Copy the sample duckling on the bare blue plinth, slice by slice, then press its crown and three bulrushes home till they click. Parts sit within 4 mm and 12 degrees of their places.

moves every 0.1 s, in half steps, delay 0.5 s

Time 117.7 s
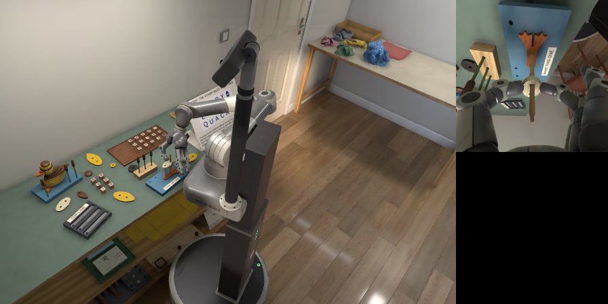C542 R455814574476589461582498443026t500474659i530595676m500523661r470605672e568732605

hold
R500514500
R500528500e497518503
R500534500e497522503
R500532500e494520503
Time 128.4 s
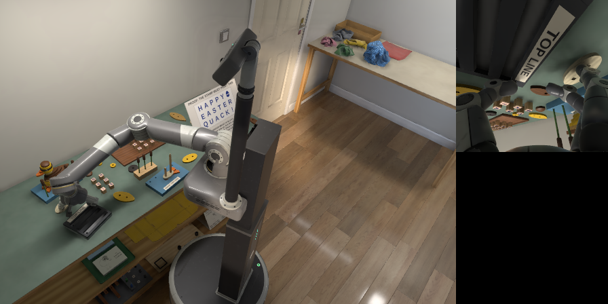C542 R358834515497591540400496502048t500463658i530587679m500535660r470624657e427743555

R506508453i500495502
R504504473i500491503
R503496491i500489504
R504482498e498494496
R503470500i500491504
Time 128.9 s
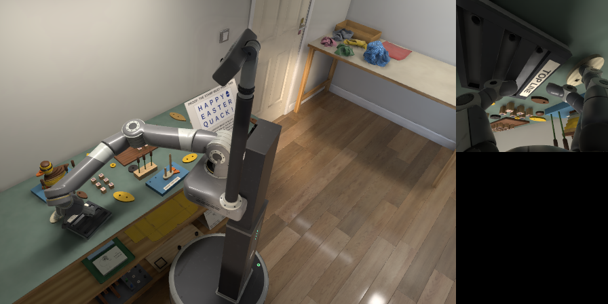C542 R359834501498591540400496502048t500463658i530594677m500535660r470624657e424745544

R500464500i500495502
R500468500
hold
hold
R500500500
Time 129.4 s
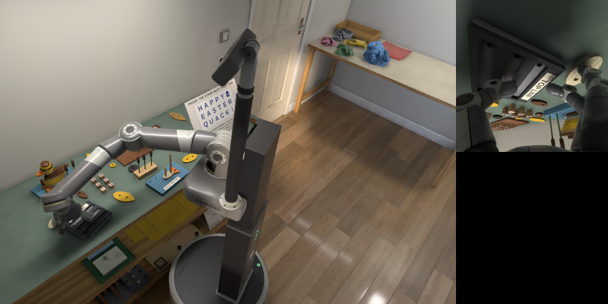C542 R360833495499591540400498501048t500463658i530588679m500535660r470624657e423744539

hold
R496496499497500500500t500500501i500533483m500500501
R486488495490504502500
R476486491482508502500i500527485
R470492485476510502500t500500499i500515489
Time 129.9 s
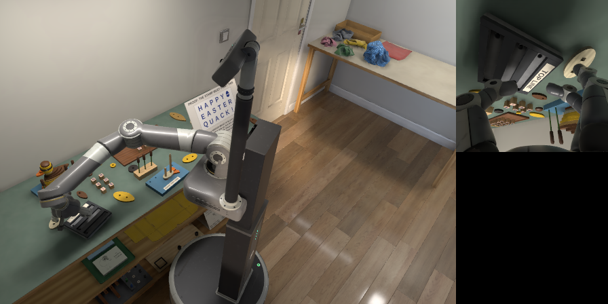C542 R360827494500591541400500501048t500463658i530584681m500535660r470624657e423740539

R463502484470510505500i500511491
R459506483468512505500t500499501e509542522
R453508480468514505500
R447510474472516506500
R445512470479518508500
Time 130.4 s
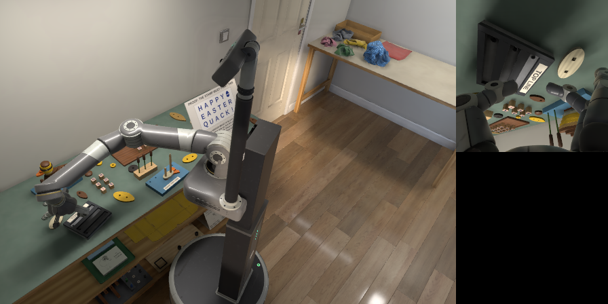C542 R356825493501595532400499505048t500464658i530615665m500535661r470624657e423741540

R448510470487516505500
R457508476493512504500
R471506481497508503500
R484504490500506503500
R493500496
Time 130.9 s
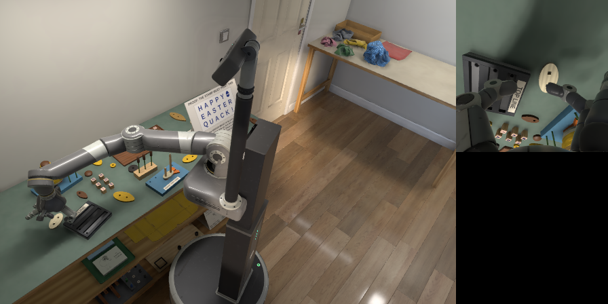C542 R343827486499600505402498518049t500463659i530625657m500535661r470624657e424749540

R497500500
hold
hold
Rr500490508
Rr500487510
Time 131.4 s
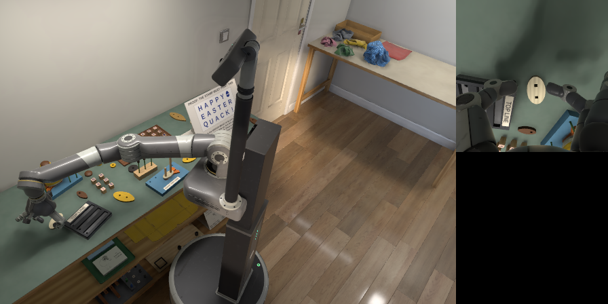C542 R334828481498600501404498527049t500463659i530625657m500535661r470624657e422751527

Rr500487510
Rr500486509
Rr500486508
Rr500486508
Rr500487506
Rr500490505
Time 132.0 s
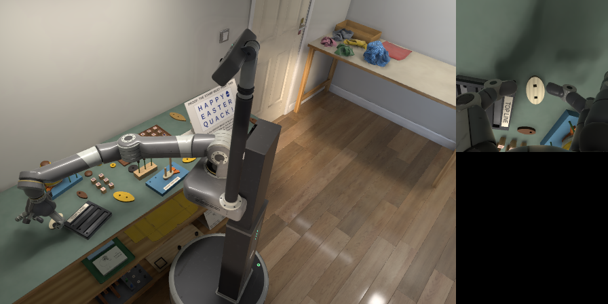C542 R334829481497600501404497527049t500463659i530625657m500535661r470615665e422751528

hold
Rr500497501
hold
hold
R513500493499506499500
